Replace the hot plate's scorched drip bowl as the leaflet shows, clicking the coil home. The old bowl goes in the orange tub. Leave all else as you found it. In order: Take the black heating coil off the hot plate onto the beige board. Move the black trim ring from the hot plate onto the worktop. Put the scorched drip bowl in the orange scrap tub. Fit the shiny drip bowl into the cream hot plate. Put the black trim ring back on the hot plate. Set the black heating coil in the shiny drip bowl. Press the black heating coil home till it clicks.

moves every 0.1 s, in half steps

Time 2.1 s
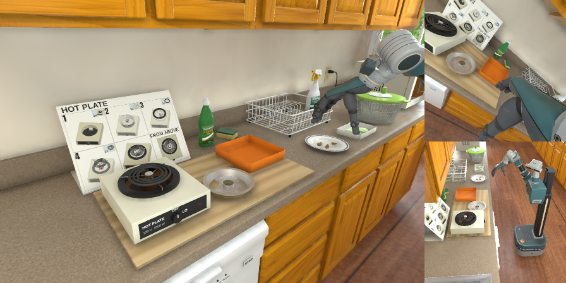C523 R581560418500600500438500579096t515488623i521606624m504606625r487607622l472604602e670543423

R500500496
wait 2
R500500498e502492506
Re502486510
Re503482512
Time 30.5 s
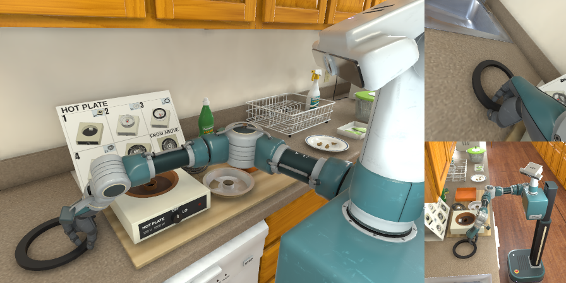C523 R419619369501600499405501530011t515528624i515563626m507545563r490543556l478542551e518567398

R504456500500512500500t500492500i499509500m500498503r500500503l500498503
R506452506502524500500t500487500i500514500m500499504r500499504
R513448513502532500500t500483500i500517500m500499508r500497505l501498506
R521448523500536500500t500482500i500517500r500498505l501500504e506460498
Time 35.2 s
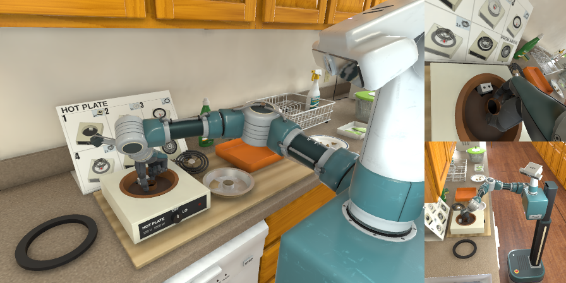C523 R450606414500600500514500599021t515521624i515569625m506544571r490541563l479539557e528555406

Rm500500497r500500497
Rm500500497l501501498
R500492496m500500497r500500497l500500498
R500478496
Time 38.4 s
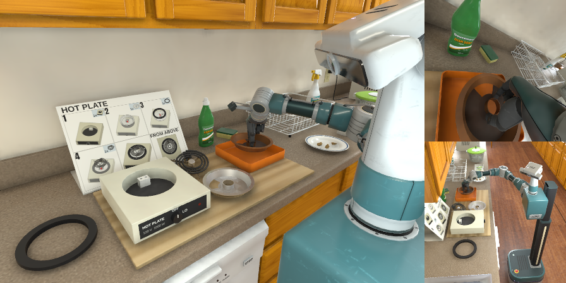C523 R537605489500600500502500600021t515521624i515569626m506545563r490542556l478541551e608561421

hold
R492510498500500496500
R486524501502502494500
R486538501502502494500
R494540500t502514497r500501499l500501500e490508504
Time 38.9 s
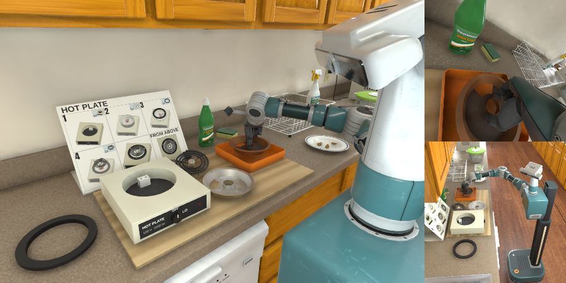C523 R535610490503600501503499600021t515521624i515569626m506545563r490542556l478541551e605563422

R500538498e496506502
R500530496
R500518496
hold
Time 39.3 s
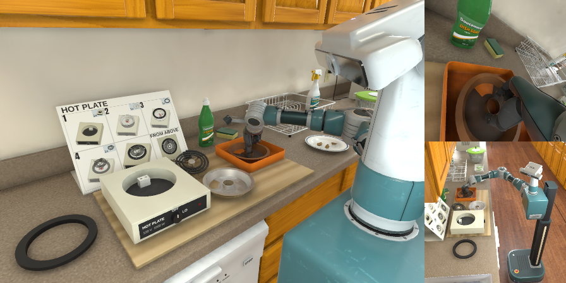C523 R535617490504600501503499600021t516521624i515569626m506545563r490543556l478542551e605564422

hold
R500500498t501511498i501489497
Rt500504499i500496499
Rt500499500i500501500
R500496496t500499500i500501500
R500482496t500499500i500502500
R500462494t500498500i500502500
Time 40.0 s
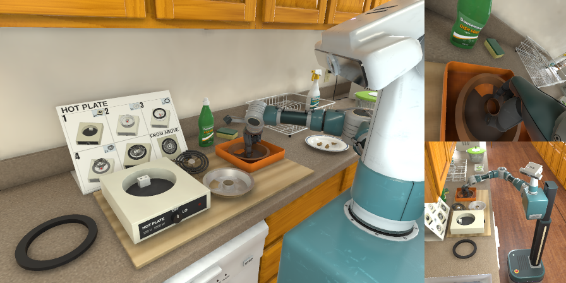C523 R535615490504600501503499600024t516518624i515571626m506545563r490543556l478542551e605564422

R493442482500494500500t500495500i501507500m500500502r500499501l500499501
R486432465500486500500t499490500i500512500m500499506r500499502l501498504
R473440437500482502500t499486500i500515500m500498507r500498506l500499503
R462458414498480502500t500483500i500517500m500499507r500499504l501498505e512484493
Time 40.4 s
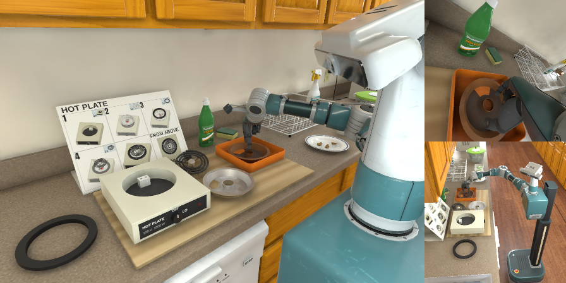C523 R532603483503600501495499600039t515509624i515583626m506543568r490542559l478541554e607560421

R456478400498480500500t500486500i500514500m500500506r500497504l500500503e512486493
R454492396500478500500t500493500r500498503l500500503
R453504394498478502500r500499503l500500502
R453510394498480502500
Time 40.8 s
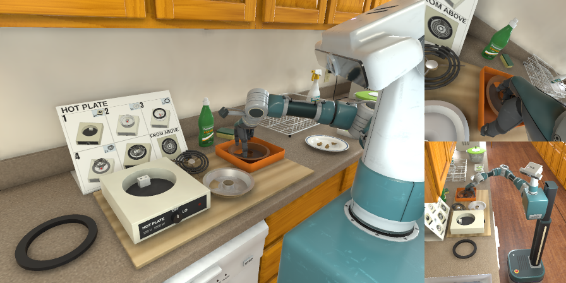C523 R523601461502600501479499598059t515496624i515597626m506543574r490539563l478540558e609559420

R454514396498480502500r500501502l501500501
R454516398498480502500l501500501e484496505
R458518408498482502500e480492505
R467520423498484500500r500500501l500499501
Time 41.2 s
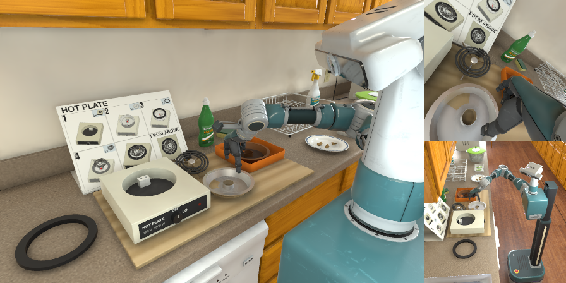C523 R514604440500600501466500594059t515496624i515597626m506543574r490540565l479540559e605558421

R478524447498488500500
R487522471500492500500
R495514486
hold
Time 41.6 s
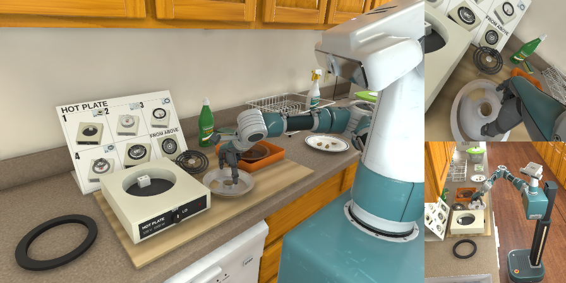C523 R510608433500600500460500592059t515496624i515597626m506543574r490540566l478539560e603559422

hold
hold
R500512496t500505500i500496500
R500528494t500511500i500490500
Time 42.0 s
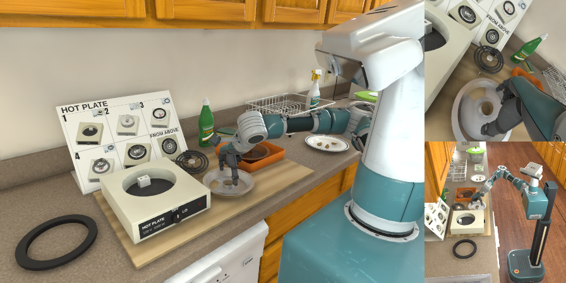C523 R511610432500600500460500592054t515499625i515594626m506543574r490540566l478539560e603559422

R502536494t500511500i500490500
R502532496t500511500i500491500
R500524496t500511500i500490500
R500516496t500510500i500490500
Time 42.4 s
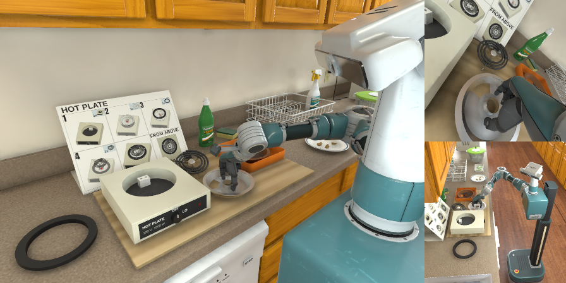C523 R511617432500600500460500592033t515514625i515581626m506543574r490540566l478539560e603562422

Rt500509500i500490500
R500500498t500509500i500488500
Rt500509500i500493500
Rt500502500i500497499
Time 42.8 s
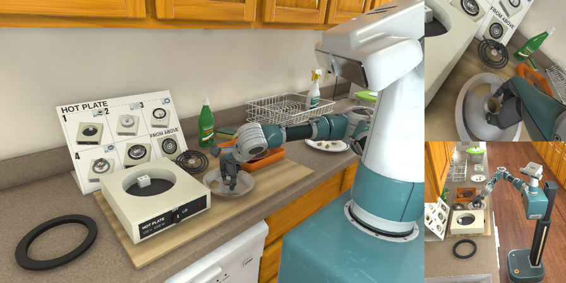C523 R511617432500600500460500592021t515522625i515572626m506543574r490540566l478539560e603563422

Rt501503499i501493498r500501499l501500499
Rt501508498i501487497m500500497r500500497l501500497
Rt501513497i502485497
Rm500500497r500500497l501500497
R500496496t501516497i502485497m500500497r500500497l501501497
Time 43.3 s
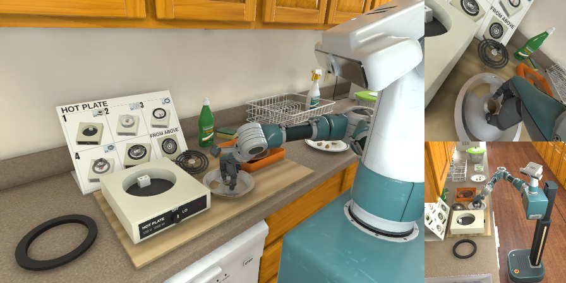C523 R511617432500600500460500592020t515521624i516570625m506543571r490540563l479539557e603563422

R498484496t501515497m500500497r500500497
R498466496500502500500m500500497r500500497l500500498
R494444496500510500500i501485496m500500497r500501497l500500498
R486430493500518500500e470462501
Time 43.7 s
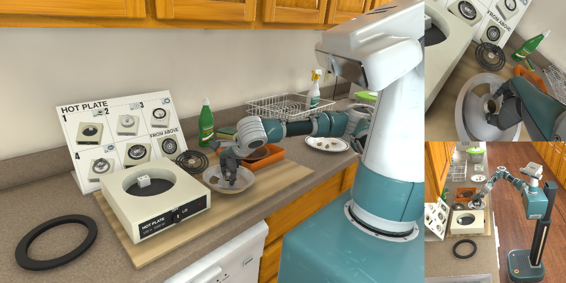C523 R510611432500600500463500593020t515521624i515570626m506544567r490540559l479540554e602560422

R463422486500522500500m500500497r500501498l500501498
R441424478500526500500
R421438475500528500500
R409458472500528500500m500501498r499501499l500501499
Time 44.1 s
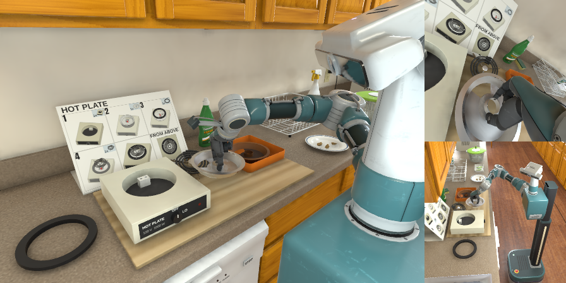C523 R499596429500600499480500598020t515521625i515569626m506544564r490541557l479541552e585551423

R403476468500528500500e375470487
R400488466502528500500e373474477
R398496466502528500500m500501500r500502499e374472465
R398502466500526500500e378476455
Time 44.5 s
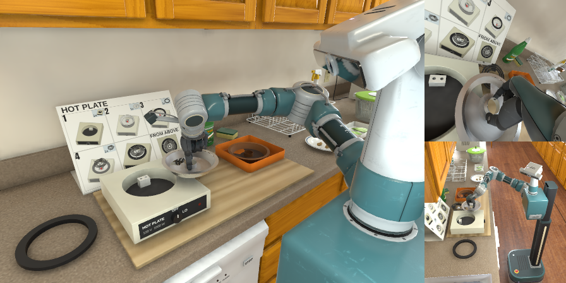C523 R478593422500600500501500600021t515521625i515569626m506545563r490542556l478542551e558545418

R401504468500526500500e382488449
R403506470502526500500
R413510472502524500500
R429514475500520502500
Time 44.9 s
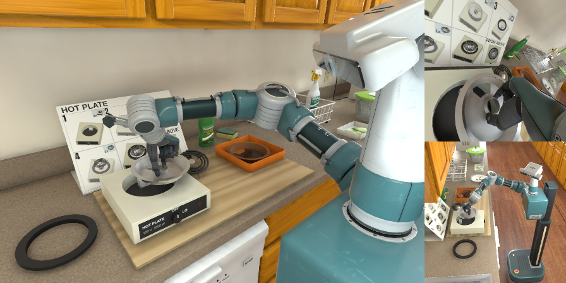C523 R457595416501600500520500598021t515521625i515569626m506545563r490543556l478542551e534544406

R455516484500514502500
R476516491502508502500
R492512496
hold
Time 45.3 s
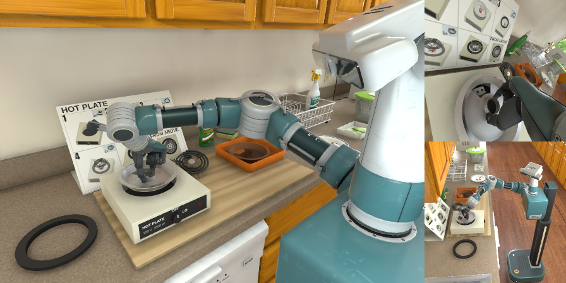C523 R450598414500600500527500596021t515521625i515569626m506545563r490543556l478542551e526548401

R502498498500500500500
hold
hold
R500506500498502498500
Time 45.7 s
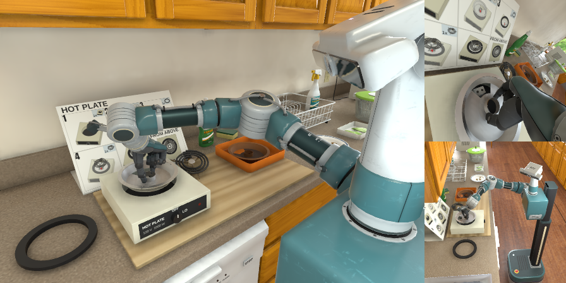C523 R450598414500600500527500596021t515521625i515569626m506545563r490543556l478542551e526548401

R500516502498502494500
R498522502
R500524500
R502524498
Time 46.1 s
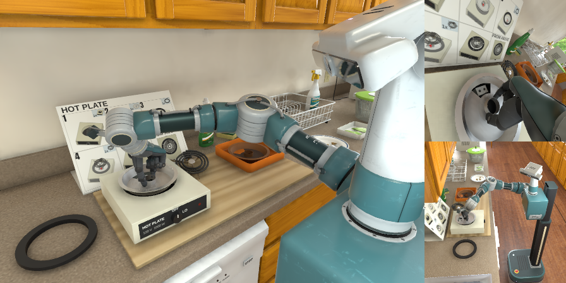C523 R450602415503600499528500596021t515521625i515569626m506545563r490543556l478542551e524550401

R502522498
R500512498
hold
hold
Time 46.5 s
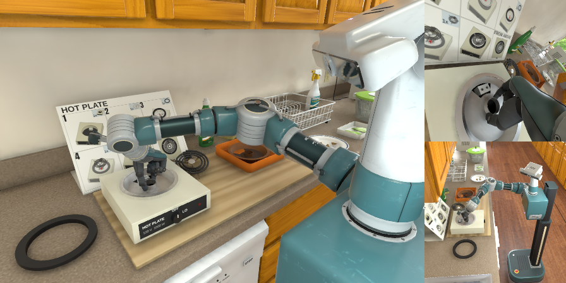C523 R450605415503600499528500596021t515521625i515569626m506545563r490543556l478542551e524552401

hold
R502500496t500508499i501493499
R500502496t500501500i500499500
Rt500499500i500501500
R500496498t500498500i500501500
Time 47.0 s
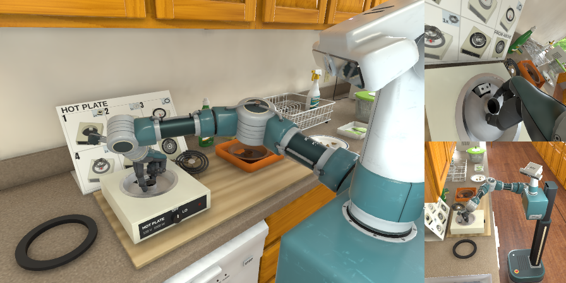C523 R450606415503600499528500596023t515520625i515571626m506545563r490543556l478542551e524552401

R502484498t500498500i500502500
R500470498500498500500t500498500i500502500
R498460492498490500500t500493500i500509500m500499504r500498504l500500502
R493458484498482500500t500488500i500513500m500498507r500499503l500499503
